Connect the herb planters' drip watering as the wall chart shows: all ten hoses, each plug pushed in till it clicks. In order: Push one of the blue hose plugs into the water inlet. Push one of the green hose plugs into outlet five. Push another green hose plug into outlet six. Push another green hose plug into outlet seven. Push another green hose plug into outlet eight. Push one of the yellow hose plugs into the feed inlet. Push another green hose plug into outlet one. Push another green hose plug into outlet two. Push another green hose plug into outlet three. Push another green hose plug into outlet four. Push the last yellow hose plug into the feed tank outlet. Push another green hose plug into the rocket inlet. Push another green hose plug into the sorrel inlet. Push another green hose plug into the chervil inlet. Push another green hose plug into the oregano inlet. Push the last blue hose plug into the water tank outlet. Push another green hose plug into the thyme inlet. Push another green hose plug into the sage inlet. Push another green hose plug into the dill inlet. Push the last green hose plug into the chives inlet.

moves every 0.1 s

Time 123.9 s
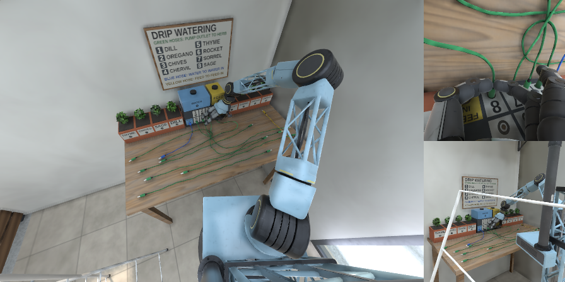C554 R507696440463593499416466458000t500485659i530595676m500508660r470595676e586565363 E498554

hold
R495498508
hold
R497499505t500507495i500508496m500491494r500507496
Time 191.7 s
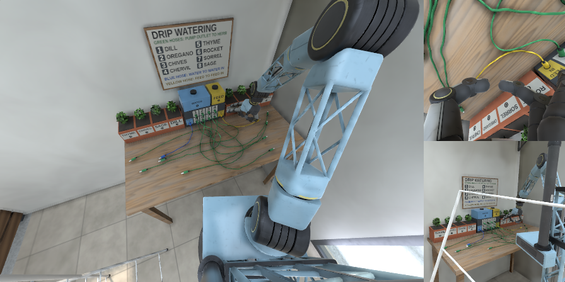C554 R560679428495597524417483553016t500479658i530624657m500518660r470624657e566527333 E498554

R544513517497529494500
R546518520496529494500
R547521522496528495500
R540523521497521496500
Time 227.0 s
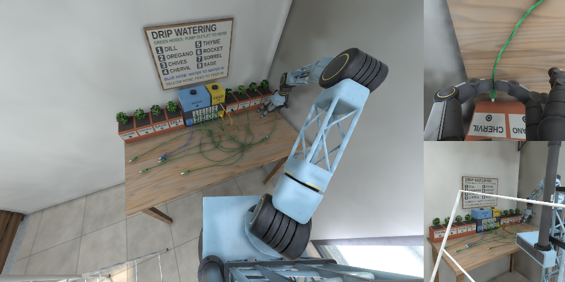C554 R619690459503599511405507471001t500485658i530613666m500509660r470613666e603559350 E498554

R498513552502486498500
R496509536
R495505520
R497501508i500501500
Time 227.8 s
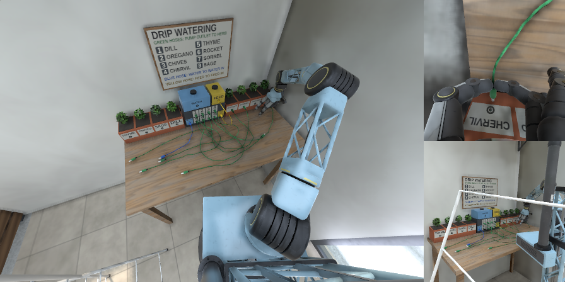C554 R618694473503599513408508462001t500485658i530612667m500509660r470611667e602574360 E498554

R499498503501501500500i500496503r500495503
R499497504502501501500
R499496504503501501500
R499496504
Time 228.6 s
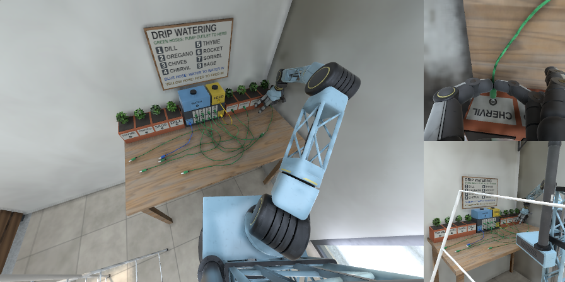C554 R617691477502598518407508465001t500485658i530608670m500509660r470608669e602573360 E498554

R497500506
R497500504500499500500
R498498504500496500500
R496497504501494500500r500499501
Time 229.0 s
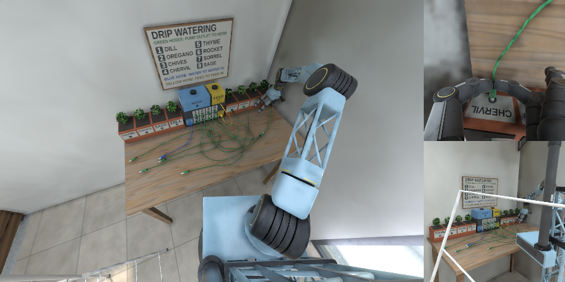C554 R616691478501598517408508462001t500485658i530608670m500509660r470608669e602575361 E498554

R495497505501494500500r500501500
R493497506501495500500i500501499r500502499
R493498506500495500500t500504498i500502498m500495497r500503498
R494498506m500494497
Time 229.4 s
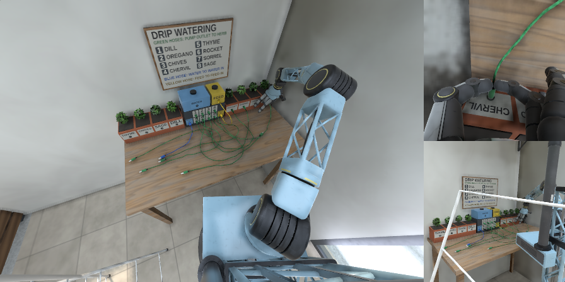C554 R615691479500598518411508456001t500485658i530609669m500509660r470610668e602576361 E498554

R493497508501498500500m500495498r500501499
R492498509i500502499r500502499
R491497511i500503498r500503498
R492498509m500494497
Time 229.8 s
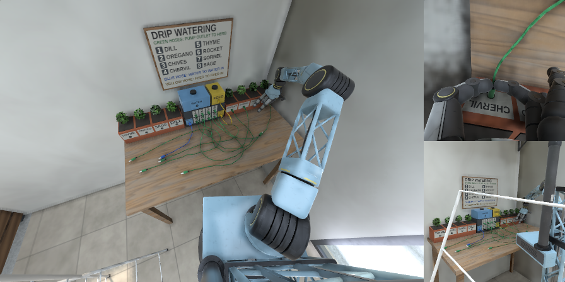C554 R614690481500598518411509456001t500484659i530612667m500509660r470612667e602577362 E498554

R492498509t500505497i500501500r500499500
Ri500498501m500493496r500498501
Rt500507497i500496502m500492496r500497502
Rt500507496r500497502
R493499506i500498501
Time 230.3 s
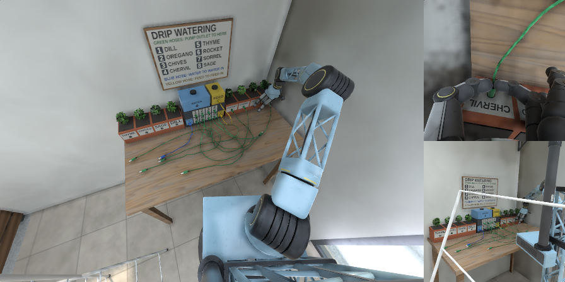C554 R614690481500598518411509456001t500484659i530609668m500509660r470610668e602577362 E498554

R495499504t500503497i500505497m500497497r500504498
R498499501t500498498i500512492m500505499r500511492
R500500498t500495499i500515489m500510500r500514489
R501499496m500510501r500511491
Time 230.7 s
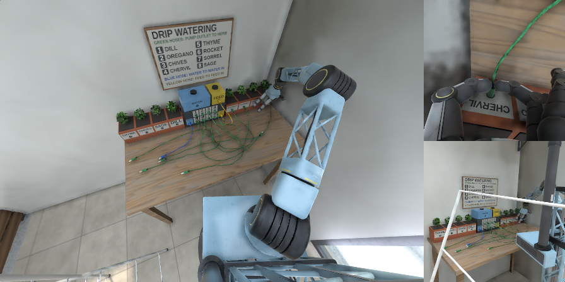C554 R615691480500598519411509455007t500482658i530619662m500512659r470618662e603576361 E498554

R502498494t500496500
R505496489m500502501
R507492478499502501500t500499500
R507487466499507501500
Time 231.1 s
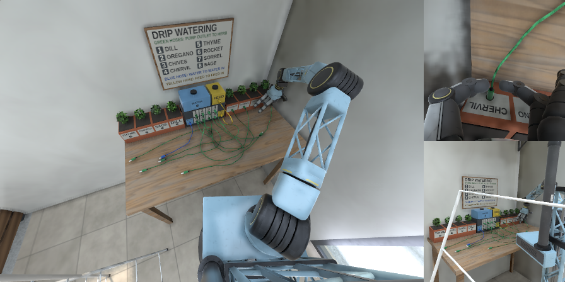C554 R616689475500598518411508456017t500478658i530624657m500519660r470625657e604572358 E498554

R504484456500517502500t500501500
R499486451499526504500
R495490451499530505500
R492494455499530504500
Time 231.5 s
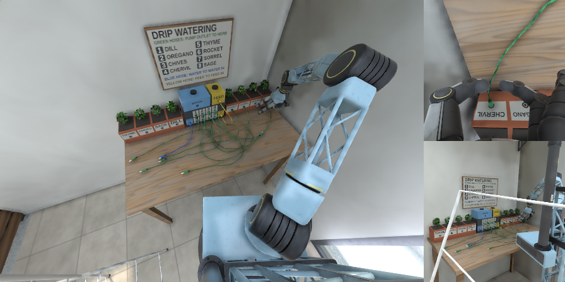C554 R617684456502598519401504487016t500479657i530624657m500518660r470625657e602553346 E498554

R489498458499530504500
R488500460500530504500
R487503460500529504500
R484506460501529504500
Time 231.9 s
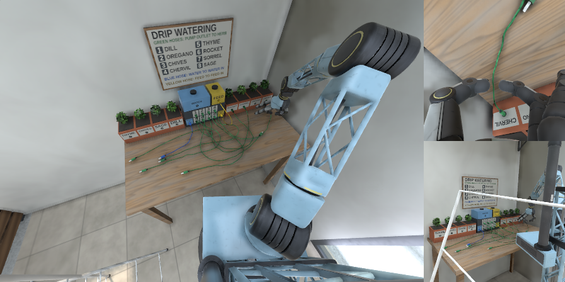C554 R612684439504598519404499529016t500479657i530624657m500518660r470625657e592541339 E498554

R480511459501530504500
R479516461501528503500
R478521469501520502500
R482521479500512501500
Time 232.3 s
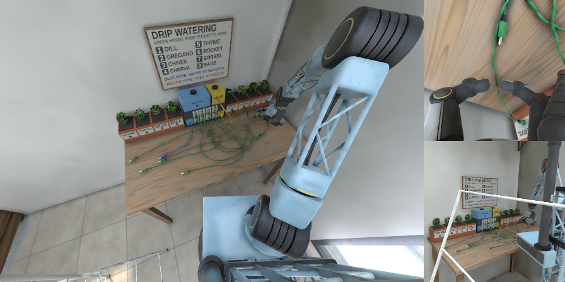C554 R604689424507598519422493563016t500479657i530624657m500518660r470625657e582534337 E498554

R490514490
hold
R500500500500500500500
hold
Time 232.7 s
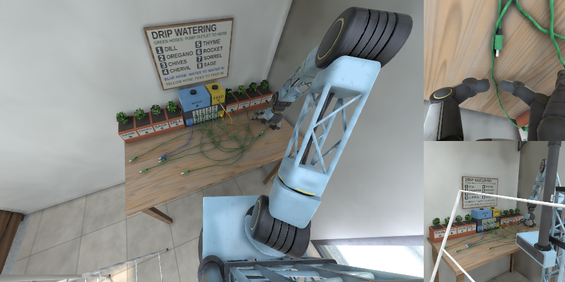C554 R601693422508598519425493566016t500479657i530624657m500518660r470625657e579534338 E498554

hold
R497514497
R495527495
R496530495
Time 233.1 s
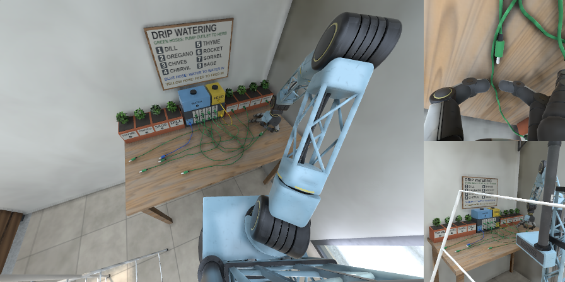C554 R600700420507598519425493566016t500479657i530624657m500518660r470625657e579537341 E498554

R499521498
R500511499
hold
Rt500502502m500496500
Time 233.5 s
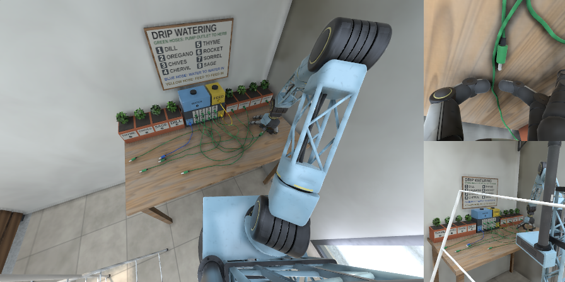C554 R600703420508598519425493566015t500480656i530624657m500518660r470625657e579539344 E498554

R499503500t500503502m500495500
Rm500495500
Rt500503501m500495500
Rm500495500
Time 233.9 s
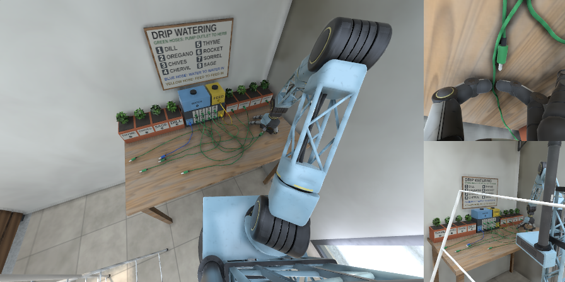C554 R600703420508598519425493566005t500483656i530624657m500512660r470625657e579539344 E498554

Rt500502501m500495500
Rt500503501m500495500
hold
Rt500503501m500497500
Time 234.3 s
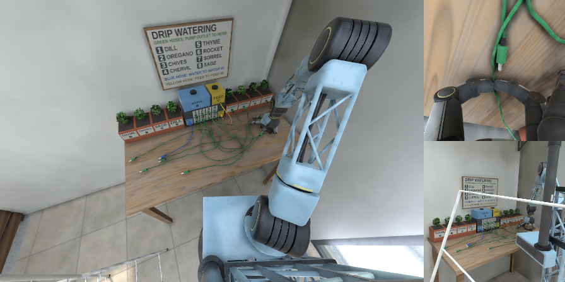C554 R600703420508598519425493566000t500486657i530624657m500508660r470625657e579539344 E498554

Rt500503501m500495500
Rt500503501
Rt500499501m500499500
Rt500503498i500497502m500493496r500497503
